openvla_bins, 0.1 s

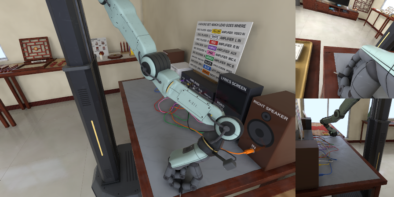R 111 304 498, -2 98 22, -96 -8 28, 0, tips 22 43 127, 25 66 129, 8 53 79, -13 50 71. Base. Camera 1310, -6 -87 -49

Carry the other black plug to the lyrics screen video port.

128 124 126 128 127 127 1 128 128 128 128 128 128 128 128 128 128 128 127 128 128 128
